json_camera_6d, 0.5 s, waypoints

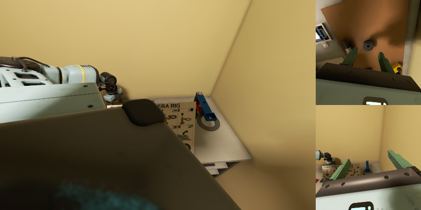R 297 -2 44, -2 -63 77, 98 -17 -12, 110. L -279 8 734, 0 73 69, 40 -63 67, 60. Base. Head 57 43. Camera 1400, 0 -73 -69
{"right": {"position": [0.297, -0.002, 0.044], "rotation": [-0.202, -0.755, -0.624, 0.979, -0.166, -0.115], "gripper": 0.110}, "left": {"position": [-0.279, 0.008, 0.734], "rotation": [-0.918, -0.271, 0.289, 0.397, -0.631, 0.667], "gripper": 0.060}, "base": [0.000, 0.000, 0.000], "head": [1.002, 0.756]}

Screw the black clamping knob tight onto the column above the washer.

{"right": {"position": [0.297, -0.002, 0.043], "rotation": [-0.202, -0.755, -0.624, 0.979, -0.166, -0.116], "gripper": 0.110}, "left": {"position": [-0.278, 0.056, 0.778], "rotation": [-0.917, -0.273, 0.291, 0.399, -0.630, 0.666], "gripper": 0.060}, "base": [0.000, 0.000, 0.000], "head": [1.000, 0.755]}
